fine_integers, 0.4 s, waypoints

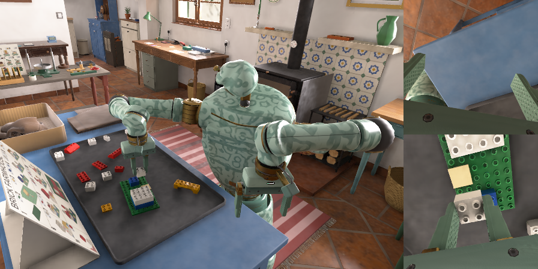R 475 -275 84, 1 1 -100, 81 -58 0, 30. L 567 196 183, 1 0 -100, 53 -85 1, 110. Base. Camera 1105 281 664, -80 -39 -46, -46 89 4
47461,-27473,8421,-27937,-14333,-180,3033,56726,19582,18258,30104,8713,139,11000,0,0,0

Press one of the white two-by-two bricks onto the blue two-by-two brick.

47882,-30501,6436,-28006,-14368,-101,2042,56763,19632,18227,30108,8718,135,11000,-4,-9,0
